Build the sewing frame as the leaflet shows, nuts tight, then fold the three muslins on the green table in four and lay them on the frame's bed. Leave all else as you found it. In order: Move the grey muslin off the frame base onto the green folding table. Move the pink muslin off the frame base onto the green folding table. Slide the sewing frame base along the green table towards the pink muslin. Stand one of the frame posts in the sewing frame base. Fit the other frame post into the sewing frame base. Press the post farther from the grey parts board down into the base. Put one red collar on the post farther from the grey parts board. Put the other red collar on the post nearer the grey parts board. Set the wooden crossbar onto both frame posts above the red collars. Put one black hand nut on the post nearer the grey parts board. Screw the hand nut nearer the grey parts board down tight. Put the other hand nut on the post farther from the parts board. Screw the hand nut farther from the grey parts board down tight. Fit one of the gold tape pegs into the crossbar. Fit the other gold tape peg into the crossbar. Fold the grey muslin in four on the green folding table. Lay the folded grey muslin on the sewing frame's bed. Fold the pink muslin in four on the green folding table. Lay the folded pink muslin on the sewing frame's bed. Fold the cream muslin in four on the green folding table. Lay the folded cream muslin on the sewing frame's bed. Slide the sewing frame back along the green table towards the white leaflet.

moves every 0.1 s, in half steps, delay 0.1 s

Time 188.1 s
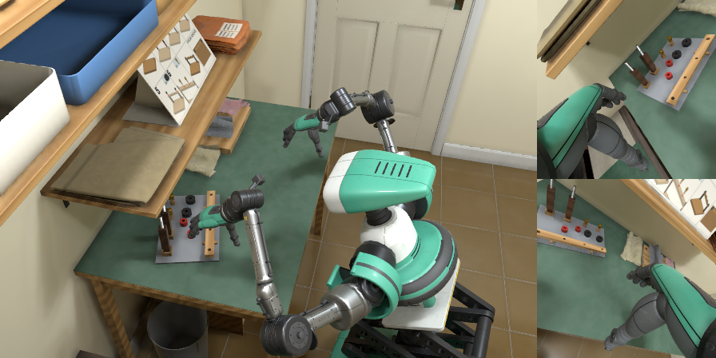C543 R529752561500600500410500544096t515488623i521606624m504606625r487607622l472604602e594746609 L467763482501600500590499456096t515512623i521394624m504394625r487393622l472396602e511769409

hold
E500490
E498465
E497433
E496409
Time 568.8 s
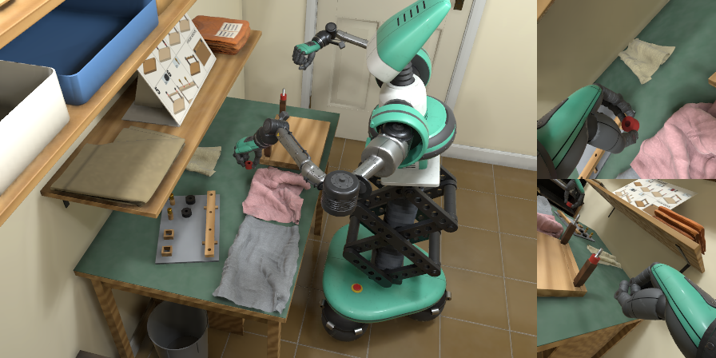C543 R535782728461586469432450447000t535565602i520542564m505540564r490538559l478537555e641762720 L486781579500600500589500454019t515471624i524437626m506437625r490457556l478458551e547733491

L523470557500522500500
L524470559500522500500
L522472561500522500500
L522472563500522500500
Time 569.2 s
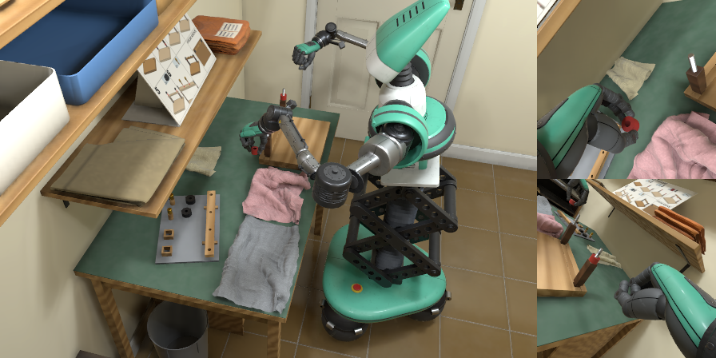C543 R535782728461586469432450447000t535565602i520542564m505540564r490538559l478537555e641763720 L491775592500600500580500441019t515471624i524437626m506437625r490457556l478458551e542730496

L522474563500522500500
L522478563500522500500
L520482564502522500500e472484543
L518486564502520500500e473486545
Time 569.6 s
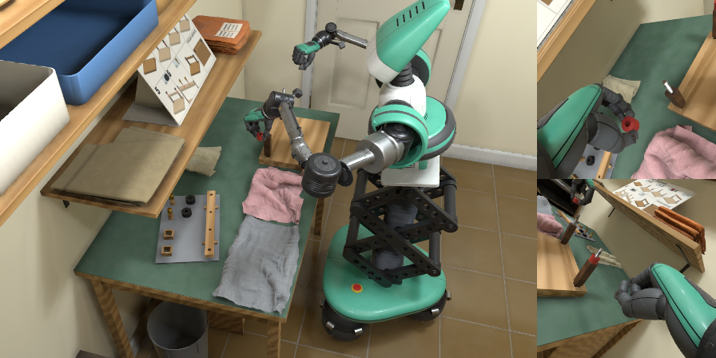C543 R535782728461586469432450447000t535565602i520542564m505540564r490538559l478537555e641763720 L496769605500600500570500429019t515471624i524437626m506437625r490457556l478458551e535728504

L518492562500520500500
L517500558500520500500
L515506554502516500500
L513514546502514500500
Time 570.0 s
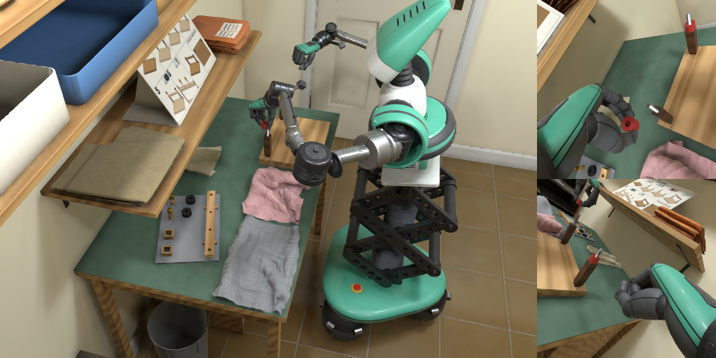C543 R535782728461586469432450447000t535565602i520542564m505540564r490538559l478537555e641763720 L499768618500600500559500419019t515471624i524437626m506437625r490457556l478458551e530726513

L510518539500512500500
L509516531500510500500
L506512523500506500500
L504508514
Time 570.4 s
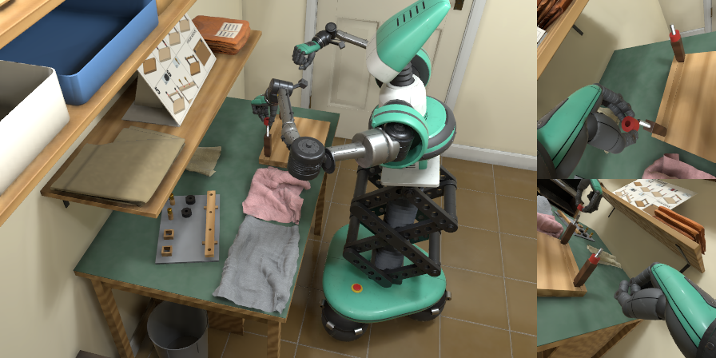C543 R535782728461586469432450447000t535565602i520542564m505540564r490538559l478537555e641763720 L502771626500600500551500414019t515471624i524437626m506437625r490457556l478458551e527728520

Lt500491498m500504498
hold
hold
L500500500
